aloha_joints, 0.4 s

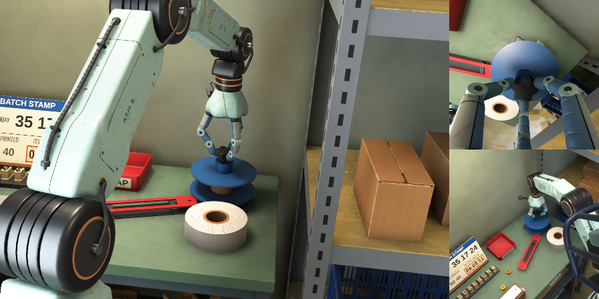R joints 27 35 73 4 65 69, 518 -261 128, -1 0 -100, -12 -99 0, 38, tips 0 -26 146, 23 14 146, -24 14 146. Torso joints 254. Base. Camera -643 -159 659, 91 -8 -41, -6 -100 5
[0.463, 0.610, 1.272, 0.074, 1.131, 1.198, 0.26, 0.000, -0.026, 0.146, 0.023, 0.014, 0.146, -0.024, 0.014, 0.146, 0.254, 0.000, 0.000, 0.000]

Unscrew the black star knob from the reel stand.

[0.465, 0.605, 1.277, 0.076, 1.125, 0.300, 0.16, 0.000, 0.005, 0.128, -0.013, -0.008, 0.119, 0.015, -0.009, 0.117, 0.254, 0.000, 0.000, 0.000]
